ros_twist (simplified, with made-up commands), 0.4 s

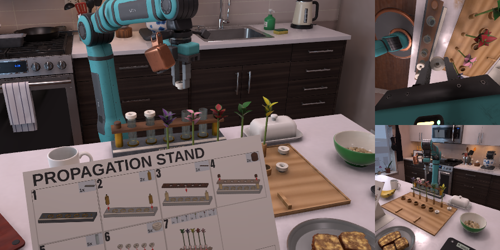R 440 219 231, 0 1 -100, 81 58 1, 32. Camera 1488 79 582, -90 14 -42, 15 99 -1

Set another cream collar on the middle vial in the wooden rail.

twist: {linear: {x: -0.056, y: -0.051, z: -0.107}, angular: {x: -0.02, y: 0.00, z: -0.08}}
gripper: {position: 0.026}
